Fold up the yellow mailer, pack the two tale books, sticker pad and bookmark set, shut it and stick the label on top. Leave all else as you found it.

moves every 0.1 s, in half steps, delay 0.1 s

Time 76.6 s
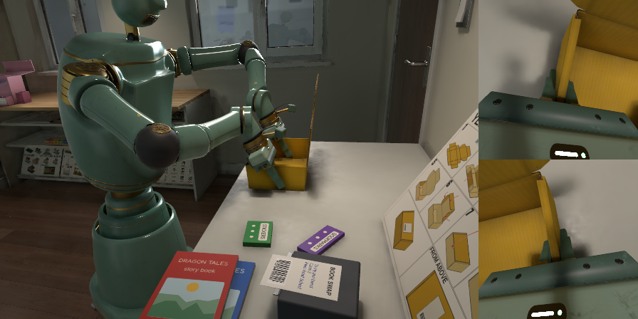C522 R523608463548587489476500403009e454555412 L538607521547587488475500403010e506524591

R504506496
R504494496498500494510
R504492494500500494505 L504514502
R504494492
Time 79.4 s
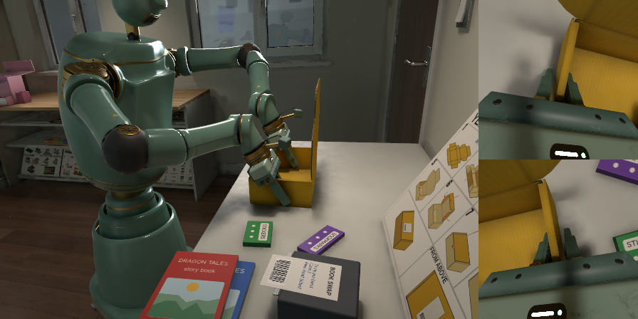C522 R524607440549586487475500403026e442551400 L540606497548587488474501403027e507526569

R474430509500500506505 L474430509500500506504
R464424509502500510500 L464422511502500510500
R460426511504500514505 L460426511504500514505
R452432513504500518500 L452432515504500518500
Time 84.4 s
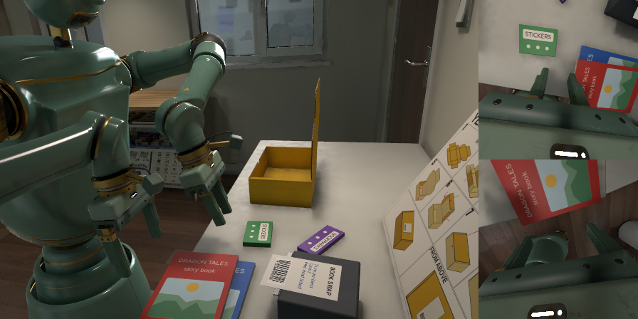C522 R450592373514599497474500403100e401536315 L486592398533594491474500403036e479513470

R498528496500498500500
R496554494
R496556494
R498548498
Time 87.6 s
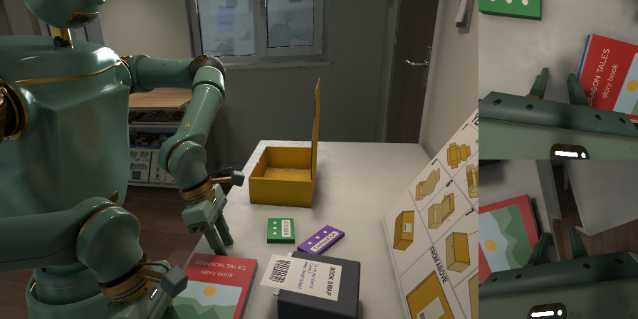C522 R471610334533594491475500403036e386541313 L486609394533594491474500403036e477526465

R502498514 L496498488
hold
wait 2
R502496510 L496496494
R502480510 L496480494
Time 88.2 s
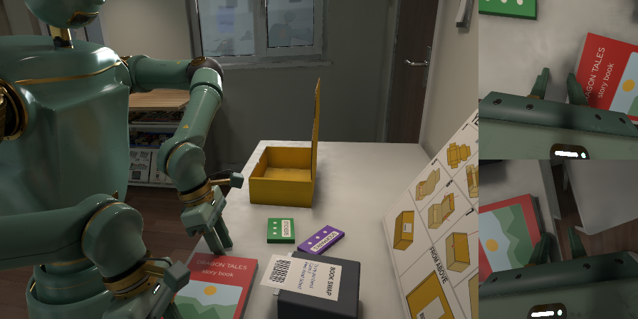C522 R471610335533594490474498403034e388541313 L486609392534594492475501403034e476527463

R502460512 L496458496
R502442520 L496442502
R505434528 L498436510
R511434538e518480500 L505434522
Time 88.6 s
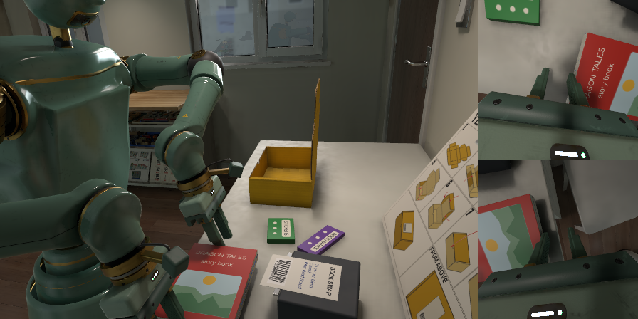C522 R471603336533594490474498403034e387539313 L486602393534594492475501403034e477522464

R517440548 L511436532
R527452563 L523450547
R538468579 L533466561
R544476587 L540478571
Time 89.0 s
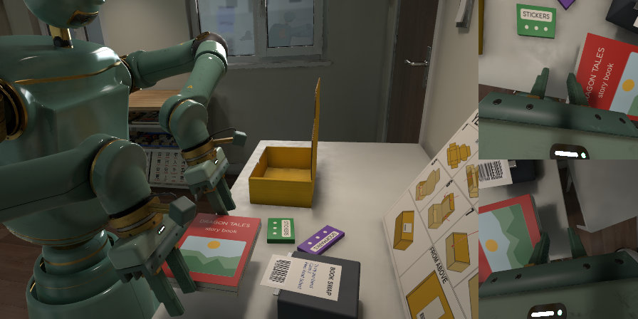C522 R474591344533594490474499403034e394537313 L490590402534594492475501403034e481513474

R546480591 L542482575
R548484595 L542482577
R548484595 L542484579
R544484595 L540486579
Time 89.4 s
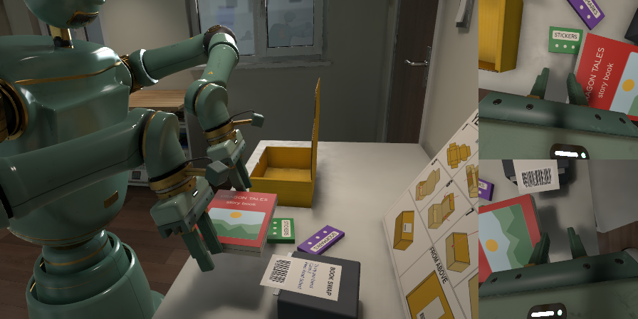C522 R486587364532594490474498403034e417537322 L501586421534594492475501403034e487509497

R540486597 L536486579
R538490599 L532488581
R534492599 L530492581
R530494601 L528496583
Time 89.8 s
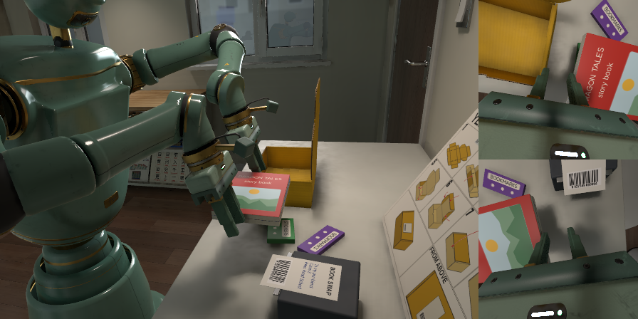C522 R495585383532594490474498403034e434536334 L510584441534594493475501403034e487509516

R528494603 L524496583e484504586
R526496603 L522496586e478504587
R526496603 L522496584496502500500e474510583
R526496603 L522498584
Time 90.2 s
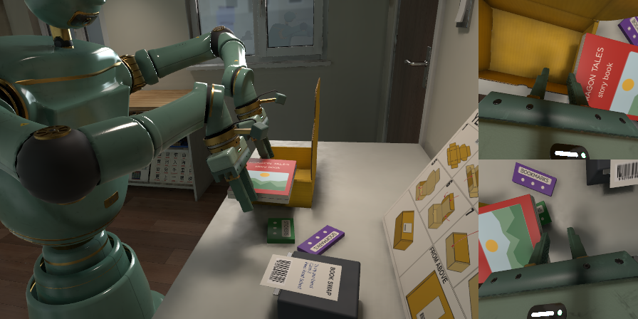C522 R501585401532594490474498403034e444535345 L516584458534594493475502403034e484510531

R526496603 L522498584
R526496603 L522498584
R526496603 L522496582
R526496597 L524498575
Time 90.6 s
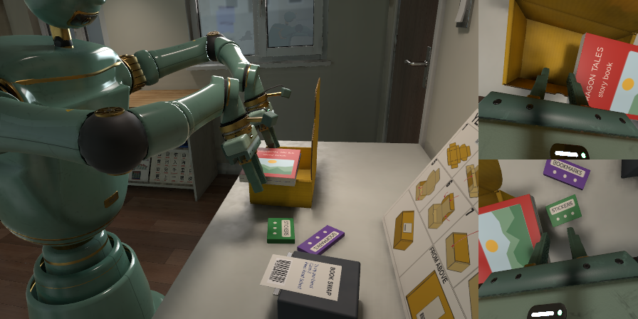C522 R508585424532594489474498403033e455534369 L523585481534594493475501403034e474515552

R530498587 L528500565
R536502573 L531504551
R535506559 L533506537
R521502538 L518502516
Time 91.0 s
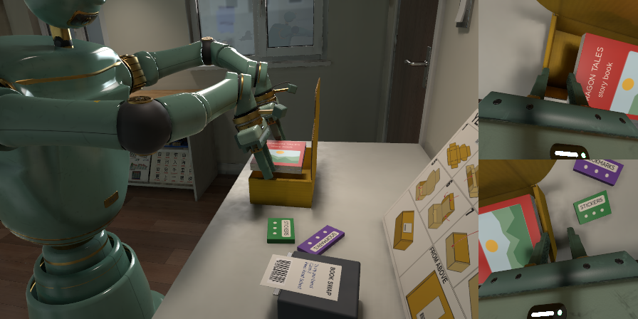C522 R515587439532594489474498403033e458536386 L530586497534594493475502403034e470519558

hold
hold
R498496512504500498500
L496496490
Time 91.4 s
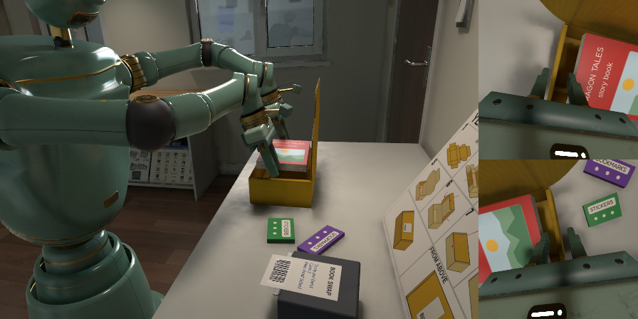C522 R517587441532594490474498403033e458536387 L532586499534594493475502403034e469519559

hold
hold
R506510512 L504510490
R512526512 L510528492
